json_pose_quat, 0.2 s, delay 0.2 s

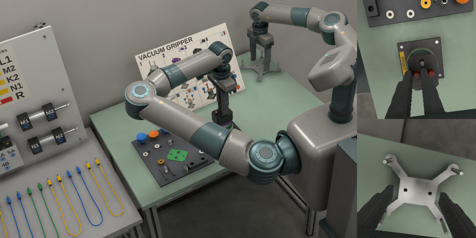R 802 -153 40, 0 0 -100, -99 -16 0, 86. L 502 171 129, 0 0 -100, 100 10 0, 16. Base. Camera -773 725 1355, 71 -21 -67, -37 -92 -11
{"right": {"position": [0.802, -0.153, 0.040], "rotation": [0.001, 0.763, -0.647, -0.001], "gripper": 0.086}, "left": {"position": [0.502, 0.171, 0.129], "rotation": [0.002, -0.673, -0.740, 0.000], "gripper": 0.016}, "base": [0.000, 0.000, 0.000]}

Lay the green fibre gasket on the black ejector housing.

{"right": {"position": [0.801, -0.154, 0.041]}, "left": {"position": [0.493, 0.235, 0.153], "rotation": [0.001, -0.586, -0.810, 0.001]}}
